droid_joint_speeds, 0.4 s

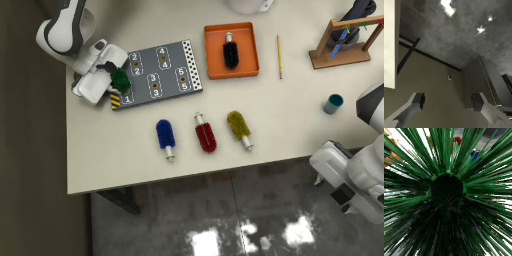R joints -37 52 21 94 30 75 39, 630 -414 51, -22 82 -53, 97 26 0, 17. L joints 50 0 -37 158 7 -3 2, 516 263 170, 40 -9 -91, 9 99 -5, 70. Camera 826 150 1013, -23 -29 -93, -68 73 -6

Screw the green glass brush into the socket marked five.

[0.38, 0.49, -0.05, -1.05, -0.77, 0.99, -0.29, 0.83, 0.00, 0.00, 0.00, 0.00, 0.00, 0.00, 0.00, 0.12]
